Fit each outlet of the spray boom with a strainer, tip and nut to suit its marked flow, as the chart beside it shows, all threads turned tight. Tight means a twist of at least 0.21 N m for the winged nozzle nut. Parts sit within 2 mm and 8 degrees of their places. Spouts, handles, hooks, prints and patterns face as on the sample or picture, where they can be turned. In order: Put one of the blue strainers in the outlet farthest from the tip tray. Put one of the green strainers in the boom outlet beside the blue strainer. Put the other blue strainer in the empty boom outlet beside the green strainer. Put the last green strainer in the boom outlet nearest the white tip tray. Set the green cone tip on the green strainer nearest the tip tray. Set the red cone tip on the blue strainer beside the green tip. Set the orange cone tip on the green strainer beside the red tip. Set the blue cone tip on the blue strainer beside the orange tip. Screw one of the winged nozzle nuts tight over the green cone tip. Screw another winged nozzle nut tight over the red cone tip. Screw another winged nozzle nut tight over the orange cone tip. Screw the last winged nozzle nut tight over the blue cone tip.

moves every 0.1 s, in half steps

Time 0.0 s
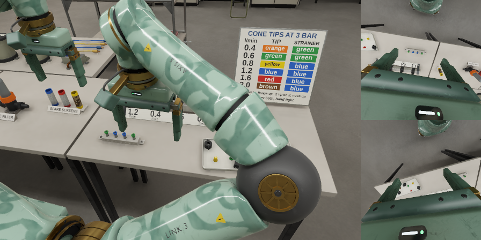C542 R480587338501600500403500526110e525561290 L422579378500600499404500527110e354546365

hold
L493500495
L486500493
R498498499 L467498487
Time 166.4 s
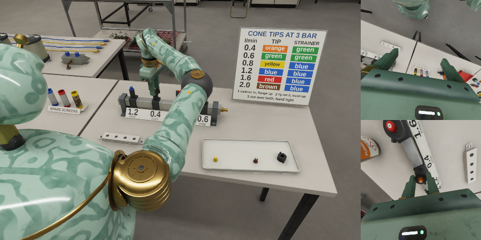C542 R469640452501600500452500413028e507594391 L378579378500600500400500506110e313550364

R499502497500620500500
R499502497500616500500
R499502497499594502500
R501502496499564502500
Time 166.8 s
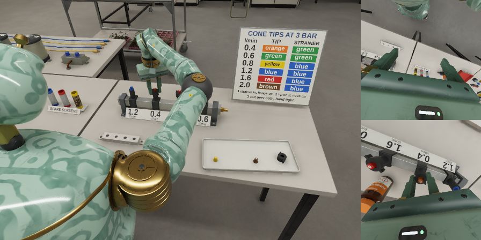C542 R469640452500600501405501468028e507597392 L378579378500600500400500506110e313550364

R501502496498534499500
hold
hold
R498502499500504500511
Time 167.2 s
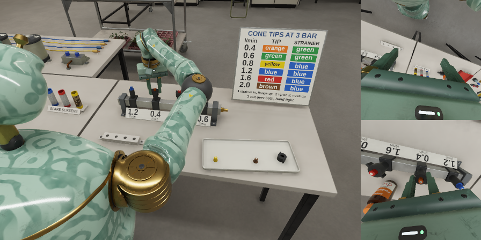C542 R469640451501600500403501476028e507597392 L378579378500600500400500506110e313550364

hold
hold
hold
hold
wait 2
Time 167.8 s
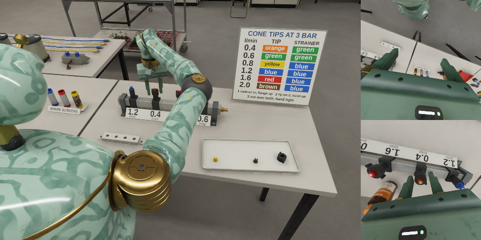C542 R468641451500600500402500478039e507598392 L378579378500600500400500506110e313550364

R499472497
R502448497
R518446488500496500500
R539460476500490500500
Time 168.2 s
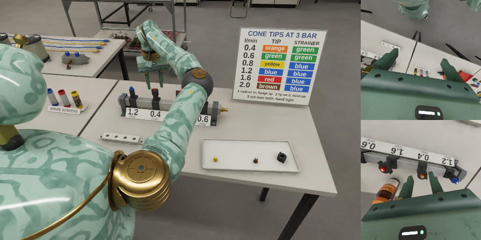C542 R471632450501600500403501476039e508593391 L378579378500600500400500506110e313550364

R570478458500472500500
R593494443500450500500
R606502435499424502500
R610506432500406500500
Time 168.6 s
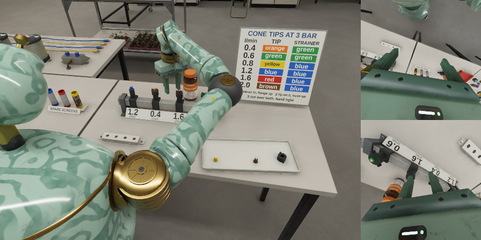C542 R491631438500600500422500438039e526591380 L379579378500600500400500506110e313550364

R609510434500398500500
R610512432500394500500
R610510432500394500500
R610510432500394500500
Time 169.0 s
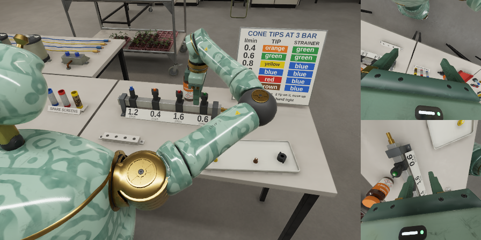C542 R511633426500600501478501403039e542591362 L378579378500600500400500506110e313550364

R609510434501394498500
R609510434501394498500
R610510432499396497500
R610510432499396497500
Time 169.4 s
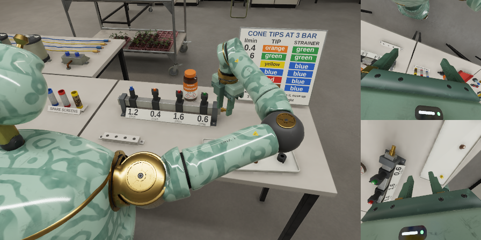C542 R534635412500600501552501415039e551593343 L378579378500600500400500506110e313550364

R610510432500394500500
R610510432500394500500
R609512434501396498500
R609516434501396498500
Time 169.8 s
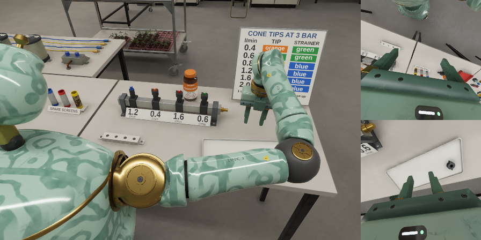C542 R559638396499600500599501485039e555599327 L378579378500600500400500506110e313550364

R608522436501396498500
R604530438502402497500
R588544447501424496500
R567554459499448497500
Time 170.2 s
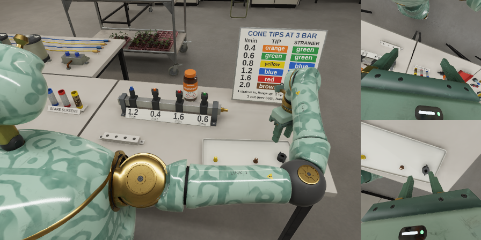C542 R579646384500600500589500546039e555605318 L379579378500600500400500506110e313550364

R540558477498470499500
R518554491499486497500
R504540498501494498500
R500526500
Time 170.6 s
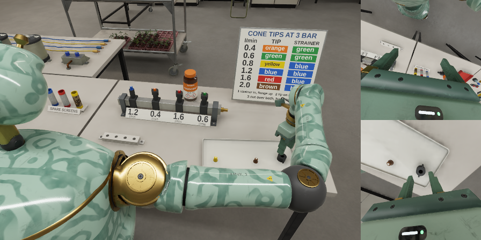C542 R583656382500600500583500556039e555606315 L378579378500600500400500506110e313550364

R500510500
hold
hold
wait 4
R498510499
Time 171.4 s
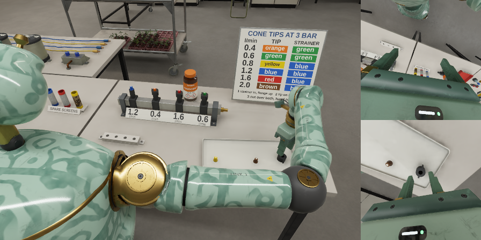C542 R583657382500600500583500556039e555606315 L378579378500600500400500506110e313550364

R498522499
R500534500
R500540500
R501532498
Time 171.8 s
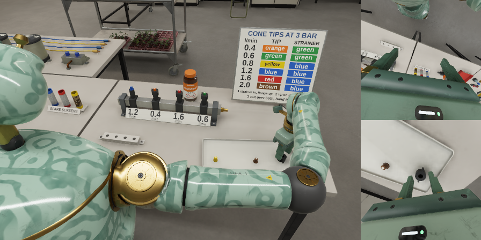C542 R583663382500600500583500556039e555607315 L378579378500600500400500506110e313550364

R501520498500500500494
R498510499
R498504499500500500494
hold
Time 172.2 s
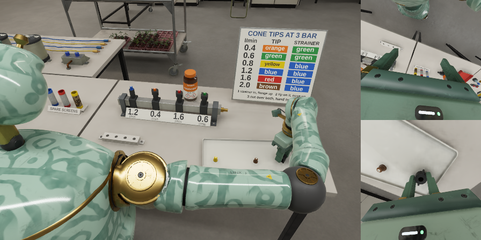C542 R583666382500600500583500556028e555607315 L378579378500600500400500506110e313550364

R500500500500502500494
hold
hold
R500476500
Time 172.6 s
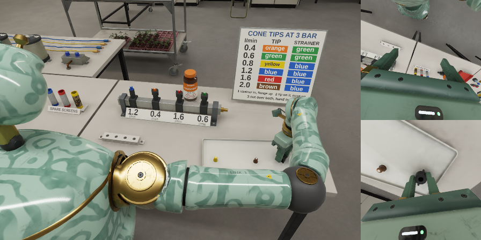C542 R583666382500600500584500555028e555607315 L378579378500600500400500506110e313550364

R498452499
R498438499500498500500
R496430499498494499500
R478418511498486499500
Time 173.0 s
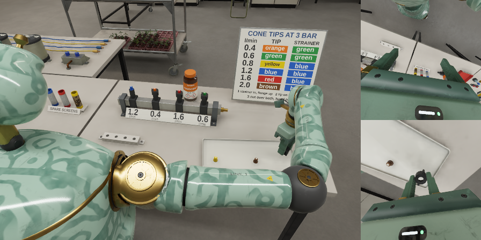C542 R583656382500600500583500556028e555606315 L378579378500600500400500506110e313550364

R453414526500478500500
R423426544500464500500
R404448555500452500500
R393468560499446502500
